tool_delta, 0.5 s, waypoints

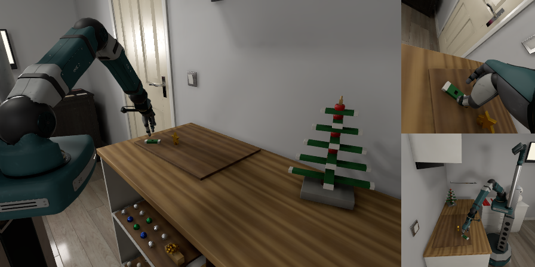R -263 429 1197, 7 100 -1, 12 0 99, 24, tips 15 20 124, 15 74 125, 6 43 74. Base. Camera 1322, -1 35 94, 100 4 0

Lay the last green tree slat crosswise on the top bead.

R501501540500500500501t500499500i500500500m500500500 B500500500
